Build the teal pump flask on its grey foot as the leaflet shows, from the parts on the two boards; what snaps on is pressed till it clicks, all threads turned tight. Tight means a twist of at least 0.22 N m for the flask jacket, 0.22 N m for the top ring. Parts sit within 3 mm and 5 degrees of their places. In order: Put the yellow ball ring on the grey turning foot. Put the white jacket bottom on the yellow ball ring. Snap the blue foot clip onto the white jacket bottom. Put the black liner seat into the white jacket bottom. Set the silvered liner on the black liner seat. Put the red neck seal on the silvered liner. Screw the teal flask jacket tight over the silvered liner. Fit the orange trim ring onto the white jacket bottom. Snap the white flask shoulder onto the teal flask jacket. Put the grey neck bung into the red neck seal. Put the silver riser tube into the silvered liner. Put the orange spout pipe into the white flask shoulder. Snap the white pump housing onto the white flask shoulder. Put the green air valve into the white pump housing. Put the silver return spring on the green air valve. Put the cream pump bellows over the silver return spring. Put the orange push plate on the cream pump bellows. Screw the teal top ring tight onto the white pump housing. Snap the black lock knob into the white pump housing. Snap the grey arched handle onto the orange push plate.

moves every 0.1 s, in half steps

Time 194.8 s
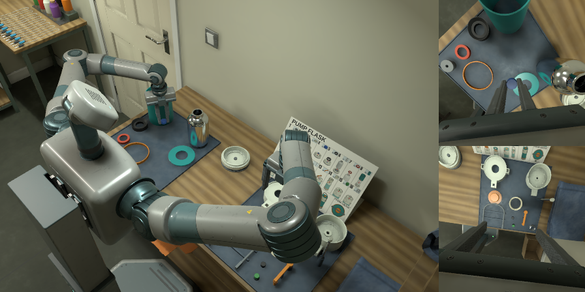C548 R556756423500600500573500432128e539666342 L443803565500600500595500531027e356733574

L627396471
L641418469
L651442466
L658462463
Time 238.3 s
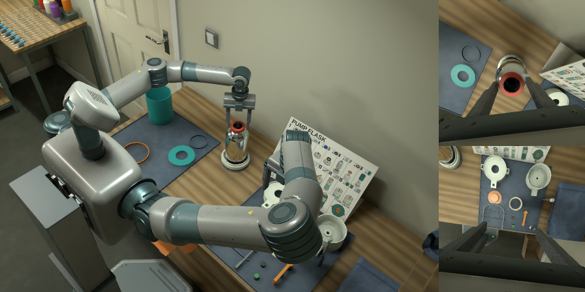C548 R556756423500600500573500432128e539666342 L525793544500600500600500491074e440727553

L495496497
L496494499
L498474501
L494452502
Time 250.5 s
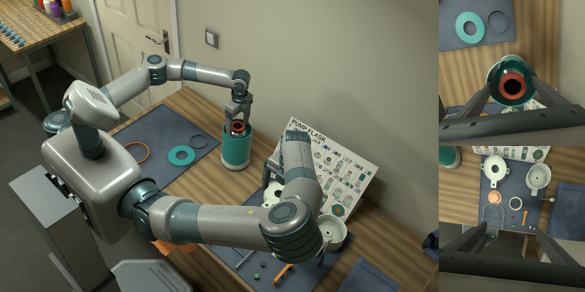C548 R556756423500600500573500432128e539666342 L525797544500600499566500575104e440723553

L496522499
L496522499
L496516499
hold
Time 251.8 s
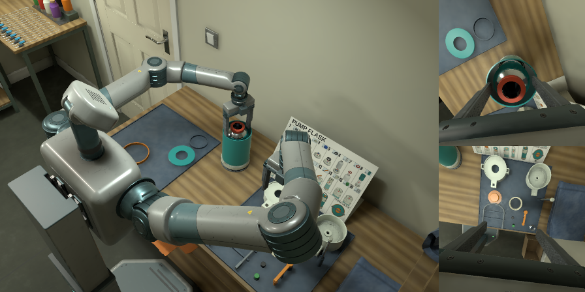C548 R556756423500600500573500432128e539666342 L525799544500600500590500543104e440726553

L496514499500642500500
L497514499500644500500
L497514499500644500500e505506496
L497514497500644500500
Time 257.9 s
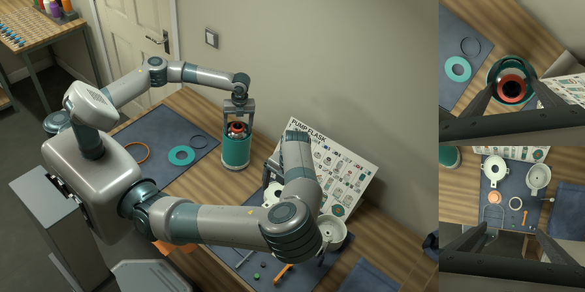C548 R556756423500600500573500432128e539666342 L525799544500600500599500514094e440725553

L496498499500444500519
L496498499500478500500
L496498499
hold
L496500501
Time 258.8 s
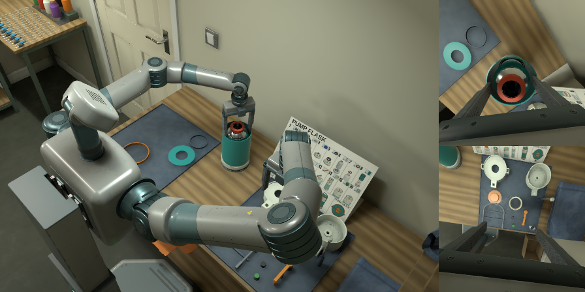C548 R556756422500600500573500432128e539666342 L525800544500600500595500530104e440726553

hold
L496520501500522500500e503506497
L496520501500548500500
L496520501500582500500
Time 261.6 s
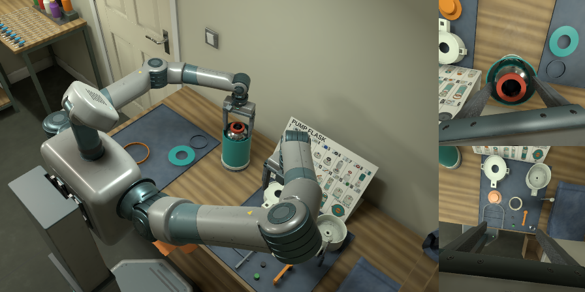C548 R556756423500600500573500432128e539666342 L525800544500600501409500542104e440727552

L498498501500494500500
hold
hold
hold
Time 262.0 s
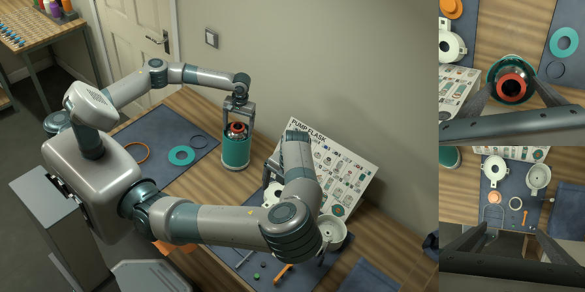C548 R556756423500600500573500432128e539666342 L525800545500600500408500538104e440727552

hold
hold
hold
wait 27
L496498499500500500495
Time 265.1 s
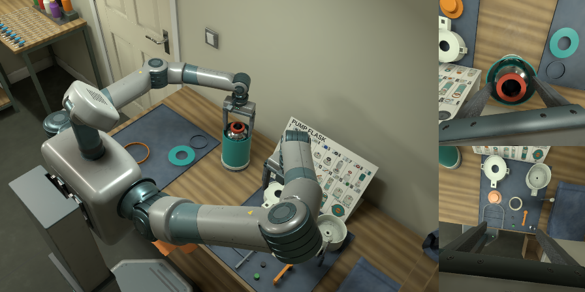C548 R556756423500600500573500432128e539666342 L525800545500600500407500538102e440727552

L496496499
L497494499
hold
L497492499
L496488499
L496468499
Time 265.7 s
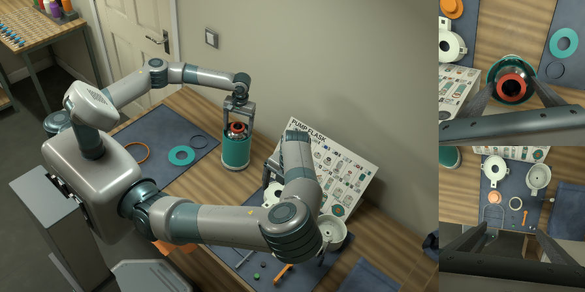C548 R556756423500600500573500432128e539666342 L525800544499600500407499538099e440727552

L496444499501500497500
L486414502501494497500
L470398503504486499500e477436513
L435404506508470498500
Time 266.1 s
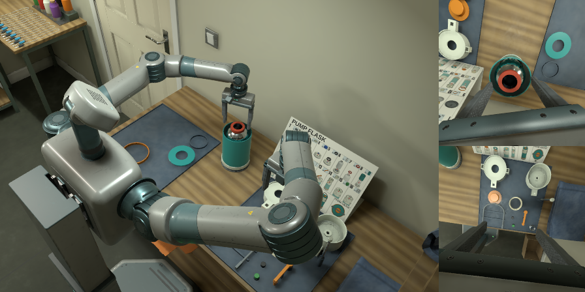C548 R556756423500600500573500432128e539666342 L523786545501600502406500534099e438721554

L400422508511454496500
L367460510514438498500
L347490514516428499500
L337522513517422501500
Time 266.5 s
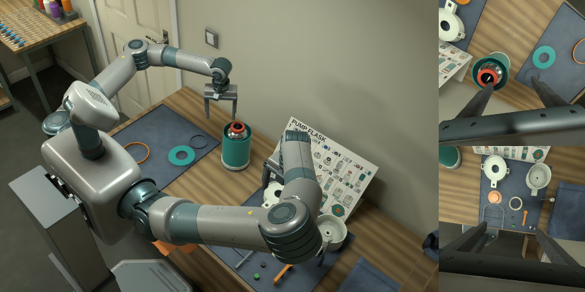C548 R556756423500600500573500432128e539666342 L503780546501599510400501501099e423713563

L337540513518420503507e397506547
L338554511516422505500e409510537
L340564510515424508511
L340572510513424508500
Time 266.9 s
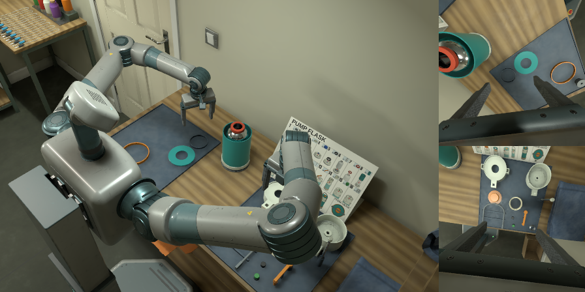C548 R556756423500600500573500432128e539666342 L481787548494598518407501463112e407714570

L342576509514426510505
L344582509512426511500
L347584506512428513511
L351588505510430514500
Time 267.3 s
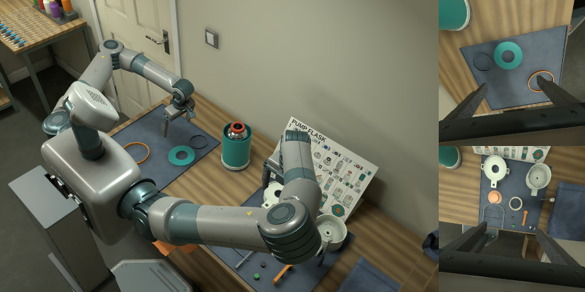C548 R556756423500600500573500432128e539667342 L456800550481596520430501429128e394721574

L353590504509432514500
L356594503507434515500e425554507
Re504496507 L360598502507436515500e426556504
L368602499505438515500e431554500
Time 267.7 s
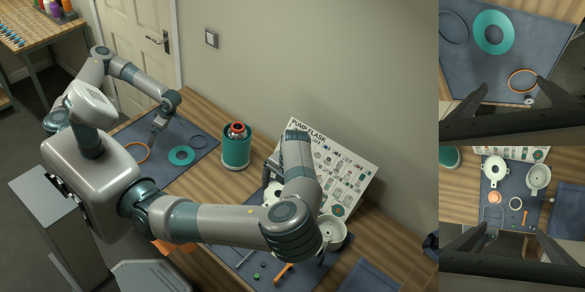C548 R556756423500600500573500432128e539665342 L430817550466593513465500406128e381729575

L378606498504444513500e432564496
L403596499504456511500e446554496
L430582499502468508500
L460554498
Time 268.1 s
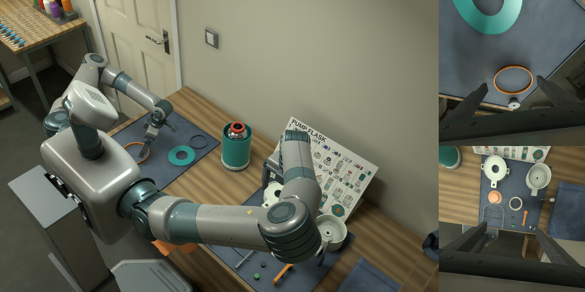C548 R556756423500600500573500432128e539666342 L415833550458590505489500401128e371738575

L481528500501492502500
hold
hold
hold
L497516499
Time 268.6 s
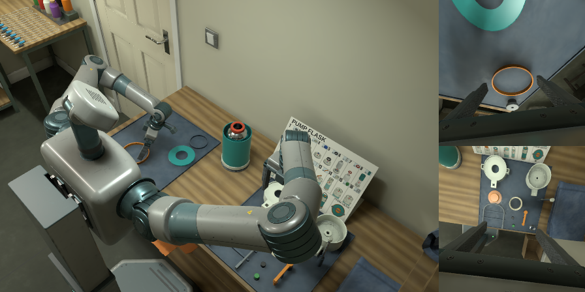C548 R556756423500600500573500432128e539666342 L414835550457590504491500400128e370740574

L497534499498500501500
L498548501
L498552501
L496546499
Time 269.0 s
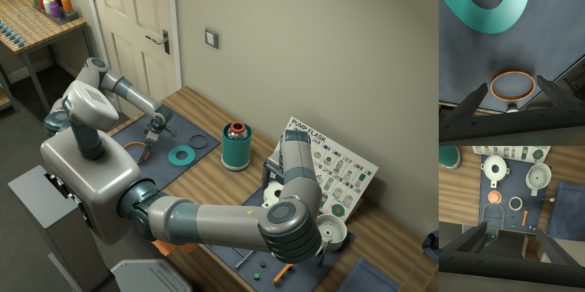C548 R556756423500600500573500432128e539666342 L414842550456590504491500400128e371744574

L489538499
L484526501
L480516502
hold
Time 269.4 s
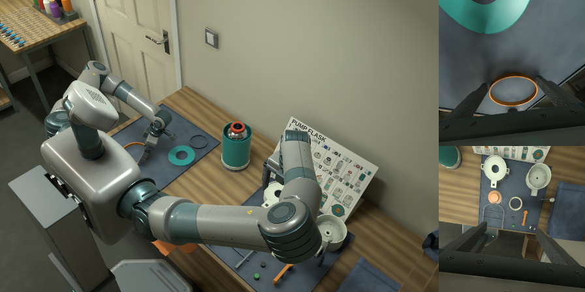C548 R556756423500600500573500432128e539666342 L412847551457590504491500400128e370747573

L489502499
hold
hold
L497498499500500500497
hold
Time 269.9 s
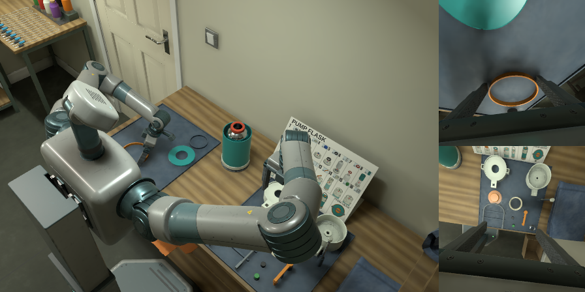C548 R556756423500600500573500432128e539666342 L411847551457590504491500400127e369747573

L497498499500500500497
L498498501500500500497
L500498500500500500497
hold
L499500498
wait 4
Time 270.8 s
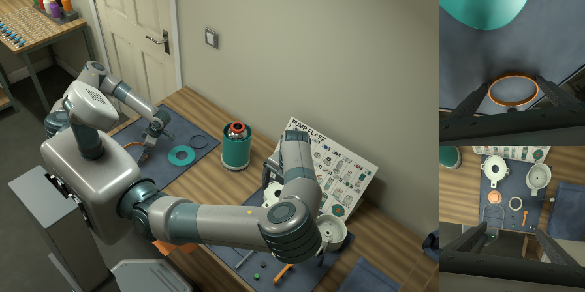C548 R556756423500600500573500432128e539666342 L411847551456590504491500400127e369747573

L498500501
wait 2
L497478499500500500493
L498450501500498500500
L510416499500492500500
L526392496500482500500e503444510
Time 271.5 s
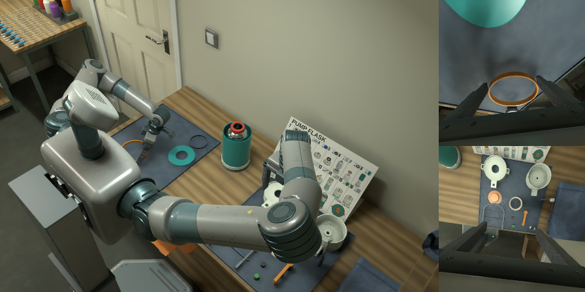C548 R556756423500600500573500432128e539666342 L411841551457590503492500400126e368744574

L553378496500464500500e522440510
L578374495500446500500e540440508
L601376494500432500500
L615380494500426500500
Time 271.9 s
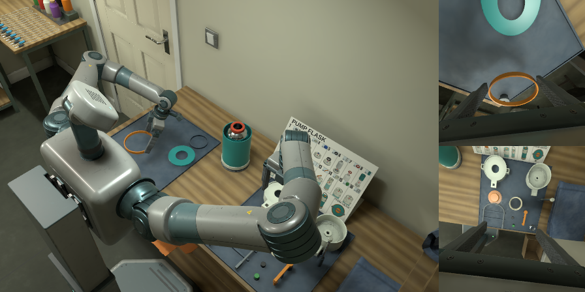C548 R556756423500600500573500432128e539666342 L422822550457590492518500402126e372735575

L623388493500420500500
L628392494500418500500
L632396493499414498500
Re502500508 L636400493499414498500e567458494
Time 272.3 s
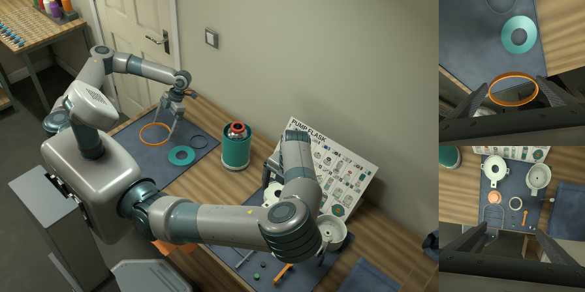C548 R556756423500600500573500432128e539666342 L443804550465590474560500420126e383728575

L639406495499412498500e567462492
L639410497499412498500e566460490
L640416498499412498500e563468489
L640422500499412498500e563466487
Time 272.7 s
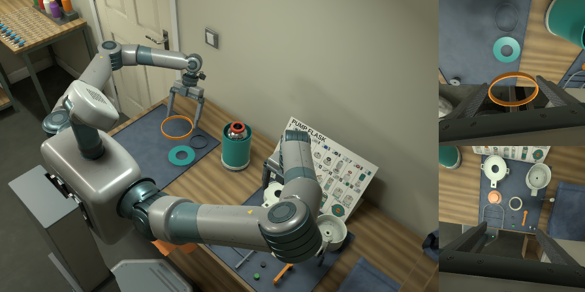C548 R556756423500600500573500432128e539666342 L463791549479590462588500452126e393721574

L640428500499412498500e560470485
L641432502499412498500e560468484
L642442504499412498500e557474482
L640450507499412498500e557472480
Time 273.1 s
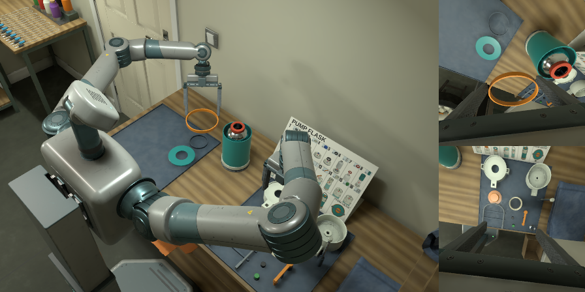C548 R556756423500600500573500432128e539666342 L489778550502590457600500506126e403716571

L638468507499412498500
L635486508501416497500
L616520508501426497500
L592552507501442497500
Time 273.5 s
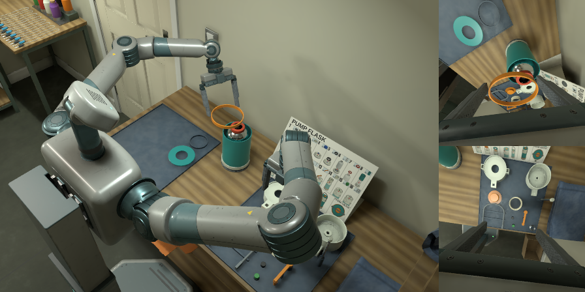C548 R556756423500600500573500432128e539666342 L509775551520590461589500546126e412713568

L556574506501462497500
L526580504
L507560502e512530498
hold
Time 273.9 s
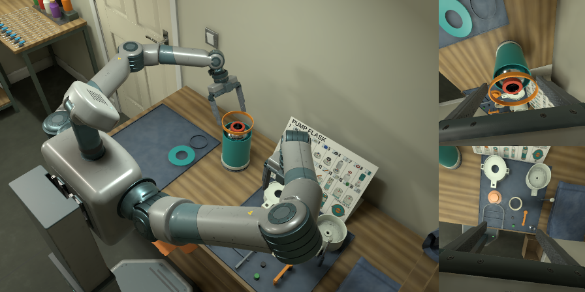C548 R556756423500600500573500432128e539666342 L519787552528590467577499564126e415719567

hold
hold
L496500499
hold
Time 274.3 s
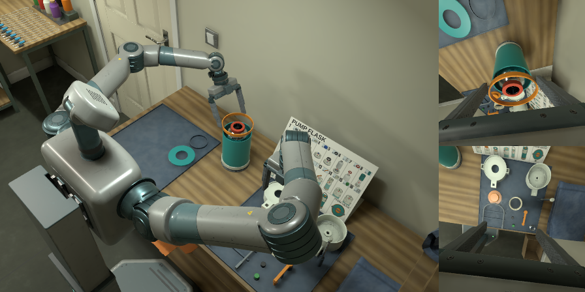C548 R556756423500600500573500432128e539666342 L519788551528590467577499564126e415719567

L496508499
L497522497498500501500
L497534497
L499536496497500499500
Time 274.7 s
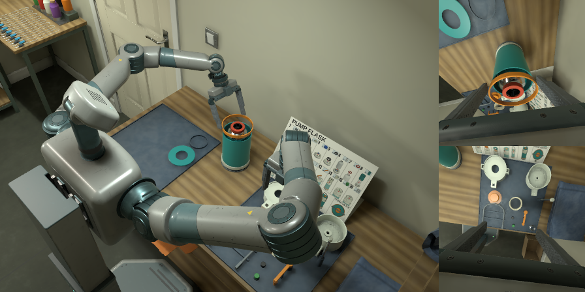C548 R556756423500600500573500432128e539666342 L519791551528590467577499564126e415721567

L497530499
L497524499
L496522499
L496520499
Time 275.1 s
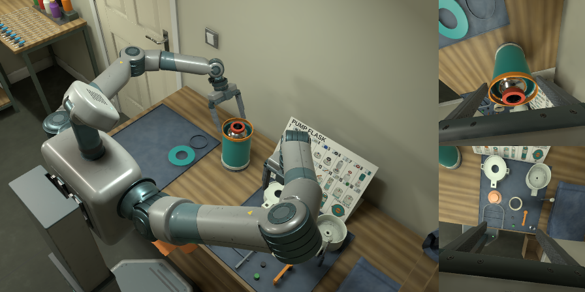C548 R556756423500600500573500432128e539666342 L519796551529590466577500564126e415724567

L497520499
L497522499
L497520499
hold
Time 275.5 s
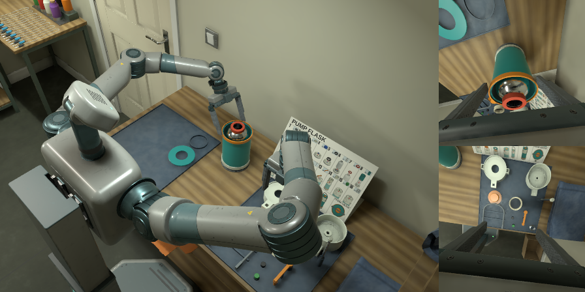C548 R556756423500600500573500432128e539666342 L519800551529590466577500564126e416726567

hold
L496500501
hold
hold
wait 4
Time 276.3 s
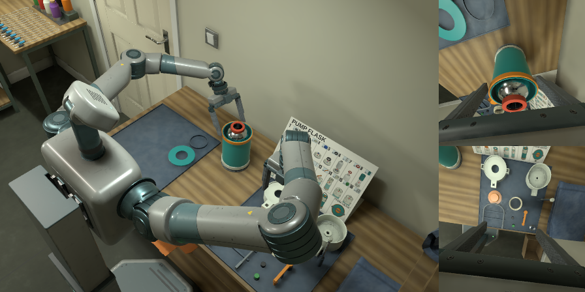C548 R556756423500600500573500432128e539666342 L519801551529590466577500564126e416727567

L497510499
L497522499
L497534499
L496538499e513518496
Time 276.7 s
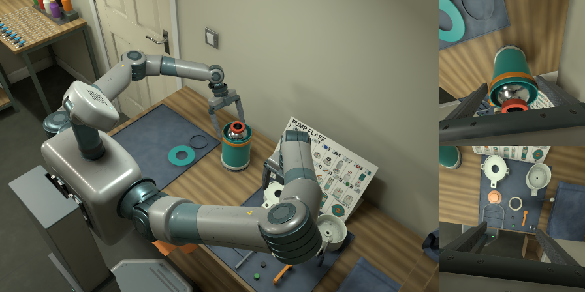C548 R556756423500600500573500432128e539666342 L519805551529590466577500564126e416729567

L496540499e509520495
L497538499
L497538499
L496540499
